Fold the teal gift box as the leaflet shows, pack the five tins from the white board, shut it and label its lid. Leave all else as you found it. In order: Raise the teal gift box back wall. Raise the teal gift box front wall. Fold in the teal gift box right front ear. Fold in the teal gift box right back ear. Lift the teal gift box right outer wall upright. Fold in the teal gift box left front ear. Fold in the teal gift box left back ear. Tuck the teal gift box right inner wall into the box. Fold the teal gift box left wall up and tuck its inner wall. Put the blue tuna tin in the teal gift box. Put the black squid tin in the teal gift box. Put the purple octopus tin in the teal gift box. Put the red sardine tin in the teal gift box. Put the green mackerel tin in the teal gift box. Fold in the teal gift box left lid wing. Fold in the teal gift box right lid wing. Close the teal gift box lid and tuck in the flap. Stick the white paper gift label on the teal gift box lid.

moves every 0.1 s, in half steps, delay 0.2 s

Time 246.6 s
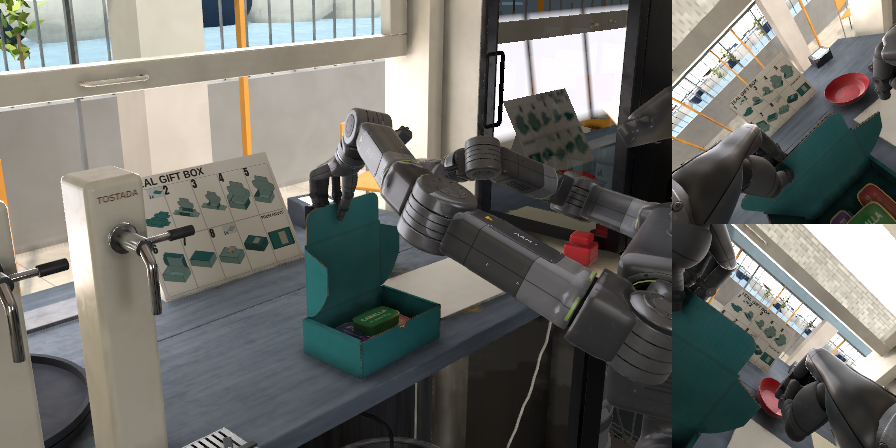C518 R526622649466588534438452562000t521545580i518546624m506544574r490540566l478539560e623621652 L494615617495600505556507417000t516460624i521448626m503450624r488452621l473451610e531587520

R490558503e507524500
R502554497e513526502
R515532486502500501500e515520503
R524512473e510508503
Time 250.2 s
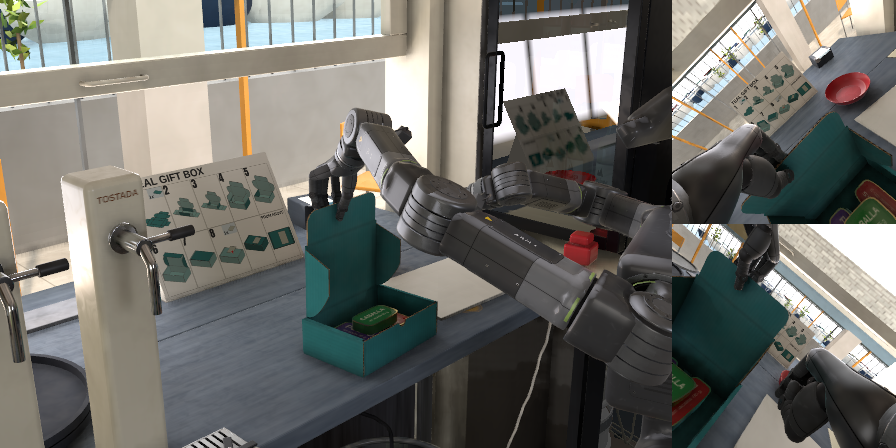C518 R544634639466592521422460548000t521544580i518547624m506543574r490540566l478539560e644625657 L494615617495600505556507418000t515460624i521447626m503450624r488453621l473451610e531587520

Ri499500500
R497498498500500500500
hold
hold
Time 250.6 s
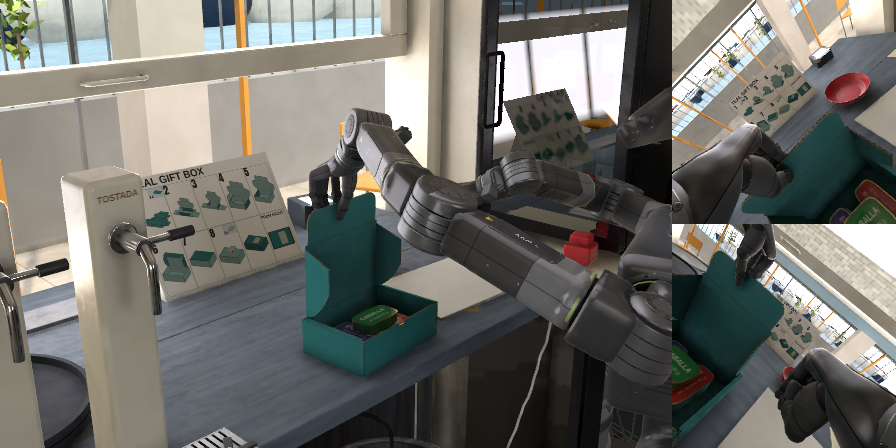C518 R546633639467593519420462547000t521544580i518546624m506543574r490540566l478539560e646624657 L494615617495600505556507418000t515460624i521447626m503450624r488453621l473451610e531587520

R489502509500490497500 L504504495507498507500
R471506526499474494500 L509502491516494519500
R456508540499464494500 L512500487524492528500e473474431
R454508540498462496500 L517502483528494530500e479472430
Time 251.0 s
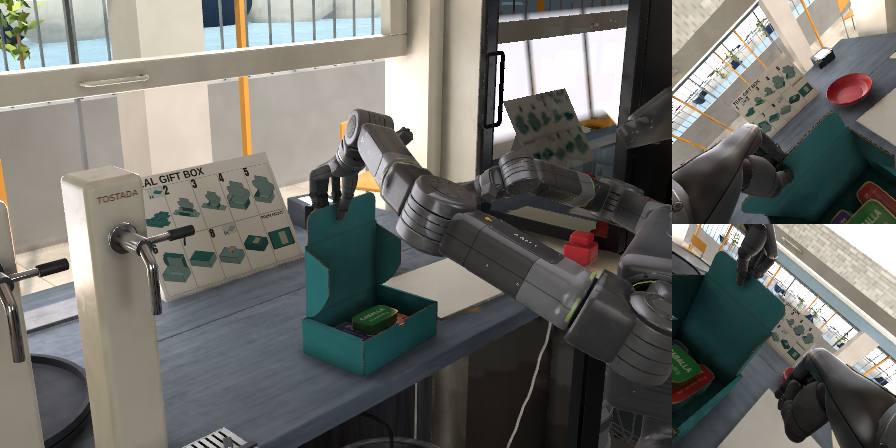C518 R544634642468593516416464541000t521544580i518546624m506543574r490540566l478539560e647624657 L494615617489599510557514419000t515460624i521447626m503450624r488453621l473451610e529586516

R454508540498462496500 L520502480529498528500e482478436
R454510540499460494500 L520504480529500528500
R454508540501460496500 L520506480528502530500
R452510539501462496500 L520510480528502530500
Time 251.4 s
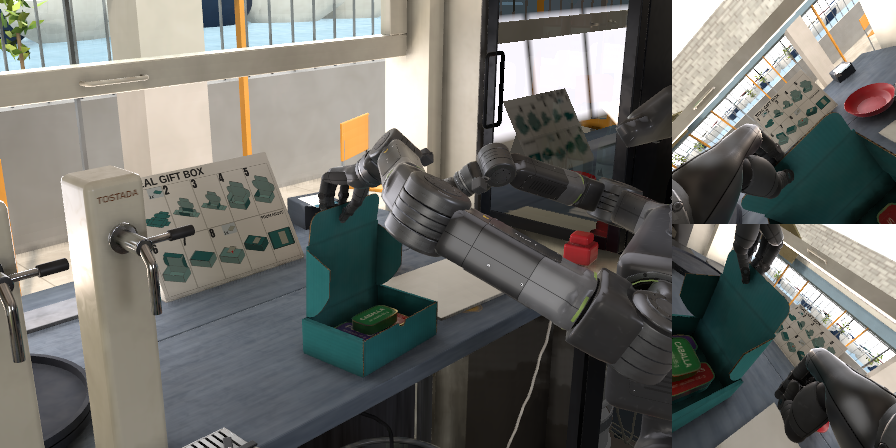C518 R535636650469595506407468518000t521544580i518546624m506543574r490540566l478539560e645625657 L497615614470591527554540426000t515460624i521448626m503450624r488452621l473451610e525581503

R451510536501462496500 L520512480528502530500
R450510528501460496500 L518514481529500531500
R450512508500460497500 L515516483529500531500t501467483i498527486
R448516487500462500500 L513516485529500531500e477554491
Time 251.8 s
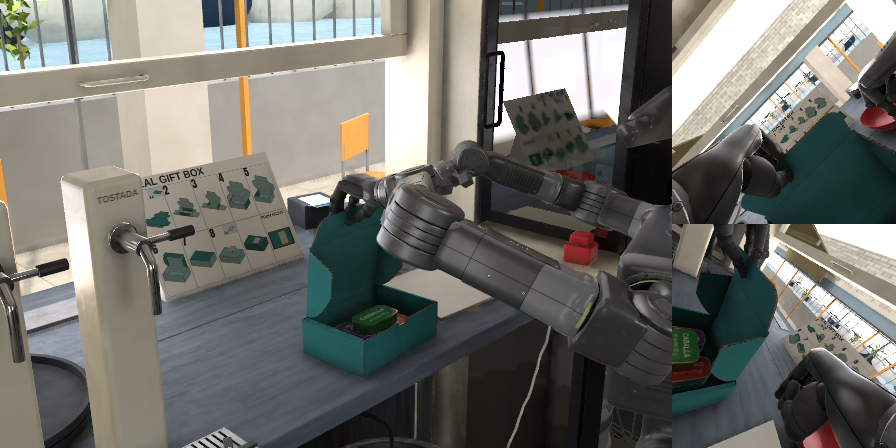C518 R525639657472596498404472492000t521544580i518546624m506543574r490540566l478539560e634626655 L500616611453577543543563435000t515460624i521448626m503450624r488452621l473451610e521586496

R446518469500462500500 L513518485529500531500e481556496
R446518459500462500500 L513520485529500531500e483558500
R449516451502462501500 L513522485529500531500
R452514450502464501500 L512522487527500532500
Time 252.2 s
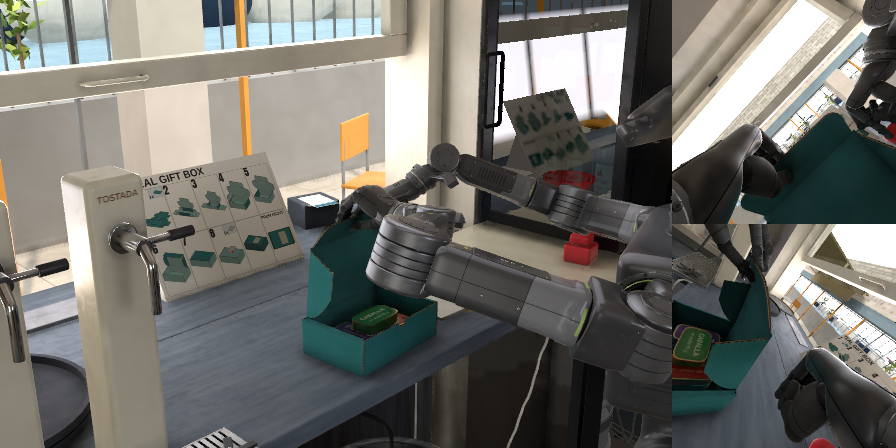C518 R515643652474596490409472468000t521544580i518546624m506543574r490540566l478539560e619627650 L503618609439556556528582449000t515460624i520448626m503450624r488452621l473451610e517596494

R460512449502470501500 L508524489527500532500
R467508449500476500500 L507526490529500531500e494560515
R476506451500480500500 L507526490529498531500
R480506453501482498500 L507526490529498531500
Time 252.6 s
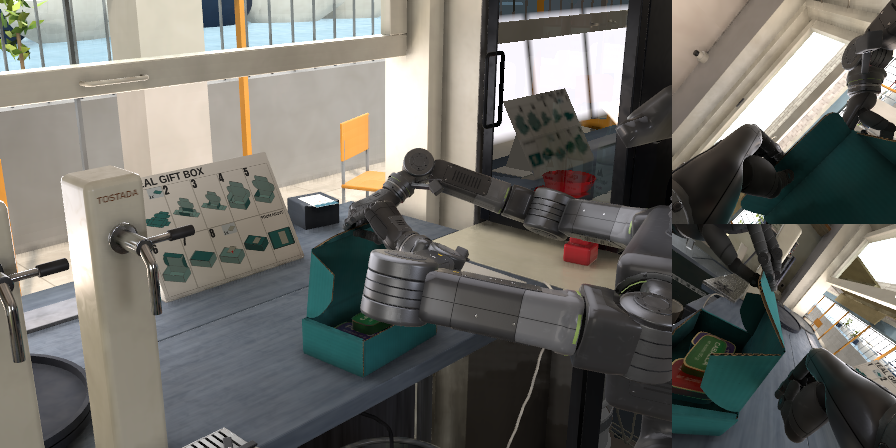C518 R506645643476596485419472449000t521544580i518546624m506543574r490540566l478539560e607626643 L505621607430531565510593466000t515460624i520448626m503450624r488452621l473451610e515607496

R480506453500484500500 L506532492528498530500
R478504452500484500500 L506538492528500533500e506560526
R484502464500488500500 L505544494528500533500e512560538
L501548496528498530500e514560535
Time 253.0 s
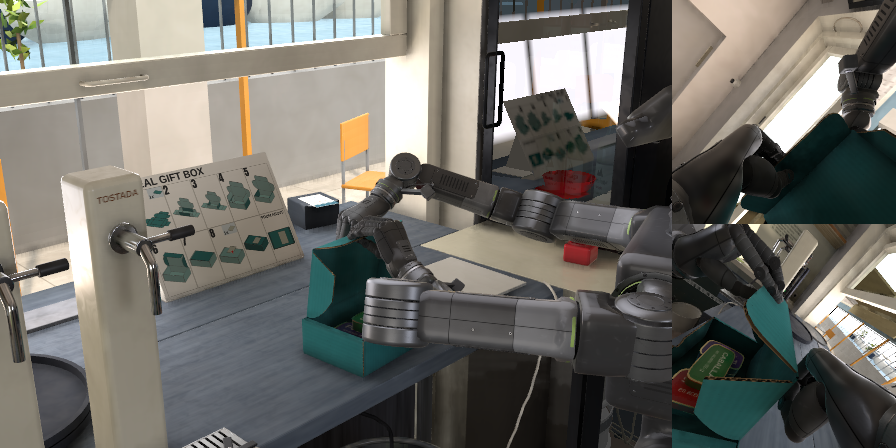C518 R502647633479596482425472440000t521544580i518546624m506543574r490540566l478539560e600626638 L506625606427503568490598485000t515460624i520448626m503450624r488452621l473451610e516618500

R501498496502498501500 L498540499519498521500e513546529
hold
hold
L498506499
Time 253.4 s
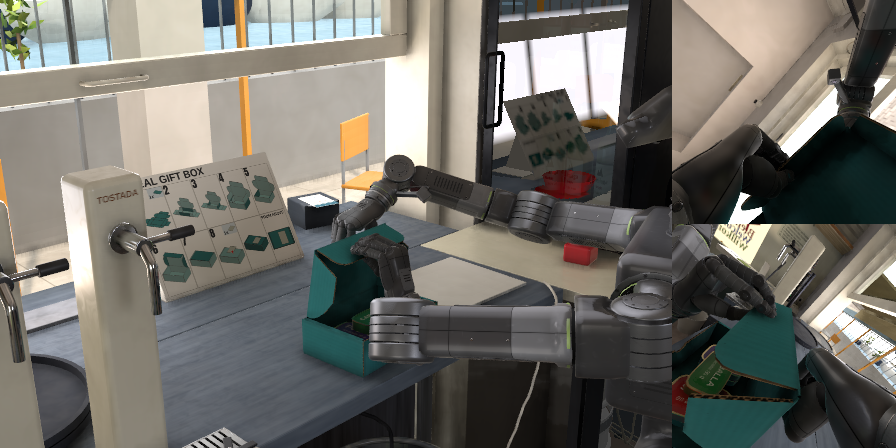C518 R501647631479596482427472437000t521544580i518546624m506543574r490540566l478539560e598626637 L507630605428482567475597498000t515461624i520448626m503450624r488453621l473451610e518626505

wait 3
R503498502
R505498504
hold
Li498527486m502510495r500501499
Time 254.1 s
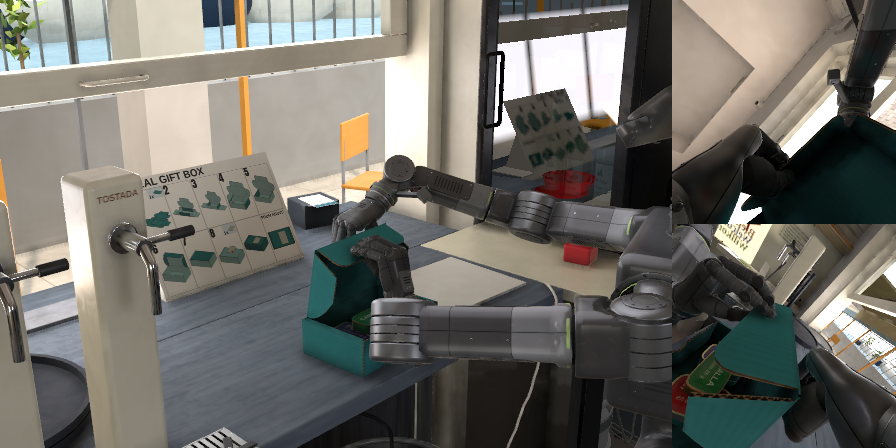C518 R501647632479596482427472437000t521544580i518546624m506543574r490540566l478539560e599626637 L507630605428482567475597499000t515461624i520448626m503450624r488453621l473451610e518626505

hold
hold
R506500495 L502504497495498496500t500471487i498523489m499507497r500501500
R510500490 L506502492494498495500t499487495i499510496m499503498
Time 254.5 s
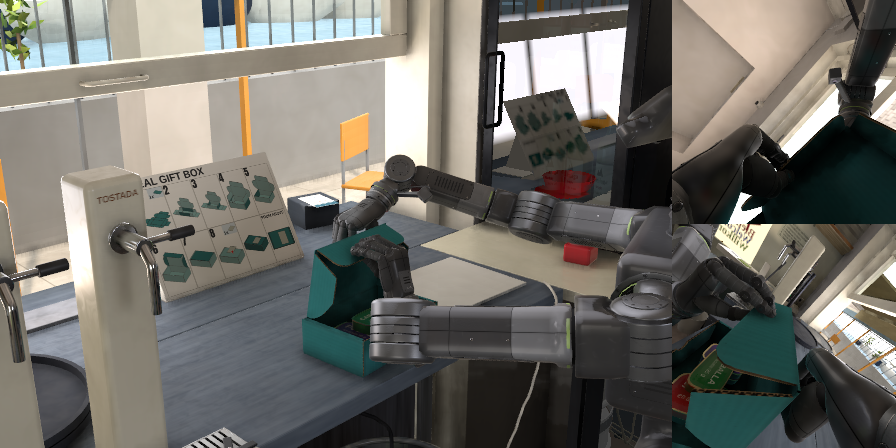C518 R501647632479596482427472437000t521544580i518546624m506543574r490540566l478539560e599626637 L507630605428482567475597499000t515461624i521448626m506450624r488452621l473451610e518626505

R513500489e513502512 L508502489494498491500t499500500i500499500m499500500r500499500
R513500489 L508504489494498488500t500501500i500499500m500499500l500499500
R514500488 L509504487492498484500t500502500i500499500m500499500r500498500l500497500
R515500486 L513504485491498481500t500502499i500499499m501498499r500498500l500496500
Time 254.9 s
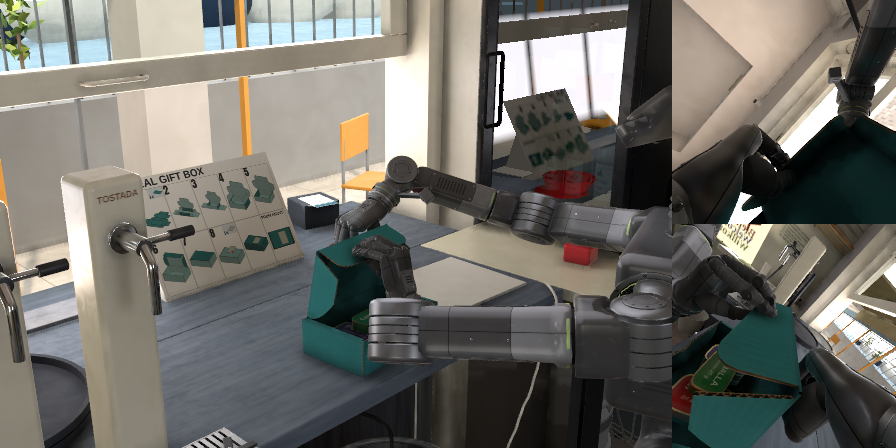C518 R503648631479596482427473437000t521544580i518546624m506543574r490540566l478539560e602627640 L508631604427486567478598497000t515462625i521446627m505448625r487452621l473451610e517626503

R514500488 L516506482490498480500t500504500i499497499m501496499r500495500l500495500
R514500488500502500500 L516506482490498480500t500509500i499489499m500490500r499483501l500485500
R511502488500504500500 L516508482490498480500t500514500i499483497m500486499r500481500l499481500
R512502487 L516506482490498480500t500517500i500479496m499482498r501477499l500480500e497492488
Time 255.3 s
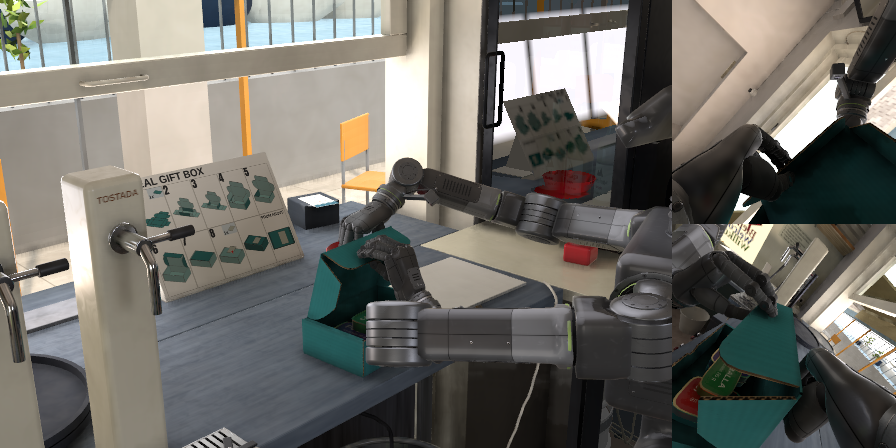C518 R505648629479596482427472437000t521544580i518546624m506543574r490540566l478539560e605629642 L511632601427499568490599491008t515465624i521441626m506443625r487446621l473446610e516625499

R510502490500504500500 L518506478491498481500t500517500i500478496m498480497r501483499l500483500e497494488
R510502490i500502501 L519504477491498481500t500511500i501488500m497480498l501488499e497494488
R509502491500504500500 L521508478491498481500i501499502m497486498l500492499e497500488
R508502489i500502501 L522506479491498481500i501505503m499497501r500500501e497498490
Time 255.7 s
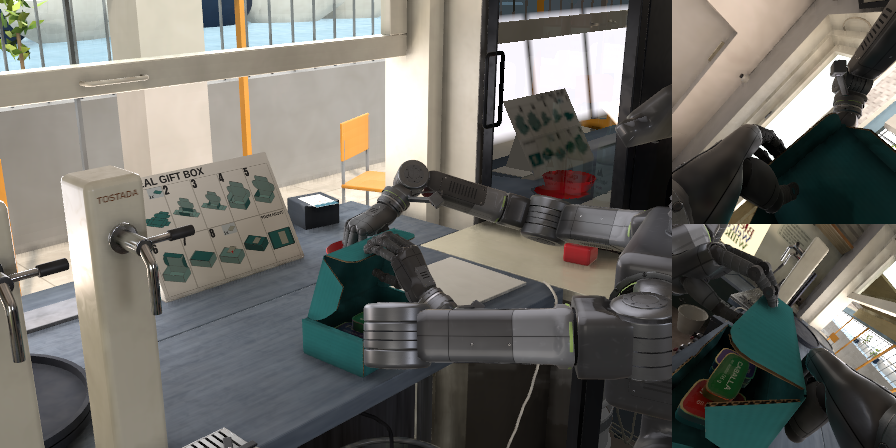C518 R507649627478596483425472440000t521544580i517546624m506543574r490540566l478539560e608630643 L514634598427513567504599485051t515484624i520416623m505419623r488421621l472422610e515624497

R507502490498504499500 L524506478488498482500m501507502e497498488
R507504490i499502500 L522506476487500483500i500504501m501509503e498494489
R507504490500504500500 L522506476486500485500i500504500m501507501
R508504489 L521506478486500485500i500504500
